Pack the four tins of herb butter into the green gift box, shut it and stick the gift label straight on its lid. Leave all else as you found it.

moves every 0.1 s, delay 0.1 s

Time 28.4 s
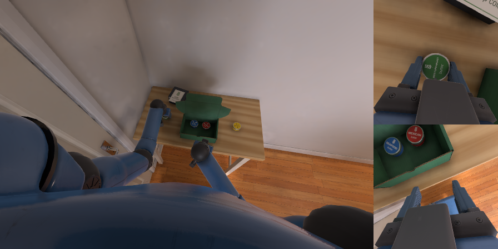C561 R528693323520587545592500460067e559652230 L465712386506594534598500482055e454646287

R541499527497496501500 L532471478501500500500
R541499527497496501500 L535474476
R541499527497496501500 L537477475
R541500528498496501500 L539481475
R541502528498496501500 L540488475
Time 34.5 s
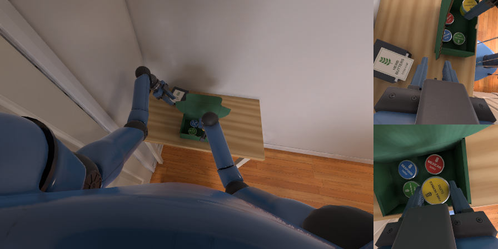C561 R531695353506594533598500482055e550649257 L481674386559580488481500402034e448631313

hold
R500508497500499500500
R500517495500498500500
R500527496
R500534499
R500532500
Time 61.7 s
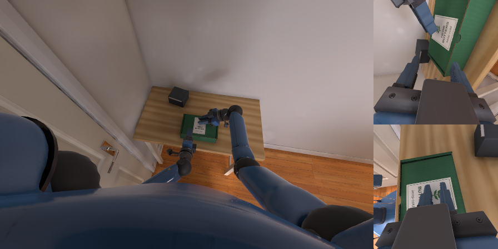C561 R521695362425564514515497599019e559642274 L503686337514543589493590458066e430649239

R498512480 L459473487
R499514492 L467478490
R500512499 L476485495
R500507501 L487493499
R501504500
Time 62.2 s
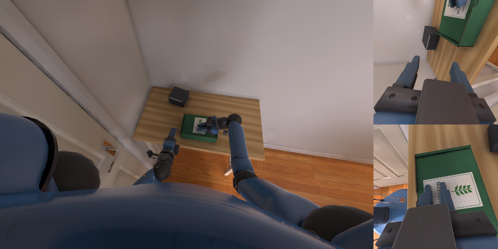C561 R519698353424564514515496599019e559646267 L483673331514543589493590458066e418640223

R501494499
R503481498499500499540
R515471496500500500540
R530469491500500500540
R540472487500500500540
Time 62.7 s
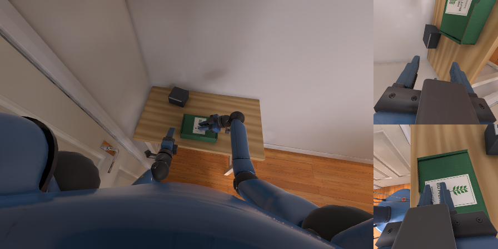C561 R522691352425564514515497599019e559647264 L482673331514543589493590458066e418640221

R545477486500500500540
R546480486500500500534
R544481487 L500500500
R536484489
R526489492
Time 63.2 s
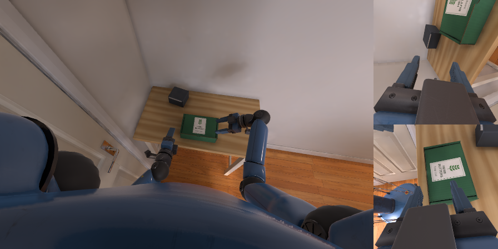C561 R546678345425564515516496599062e565648260 L482673331514542589493591458066e418640222

R514494496
hold
hold
hold
hold
hold
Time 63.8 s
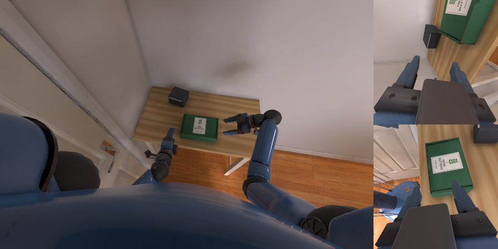C561 R553675342425564514516497599066e567648261 L482673331514542589493591458066e418640222

hold
hold
R500500501
hold
hold
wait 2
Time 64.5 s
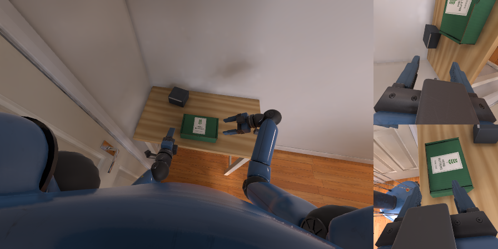C561 R553675343425564514516497599066e567648261 L482673331514542589493591458066e418640222

hold
hold
hold
hold
hold
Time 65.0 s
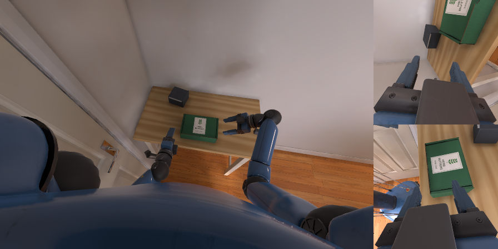C561 R553675343425564514516497599066e567648261 L482673331514542589493591458066e418640222

done
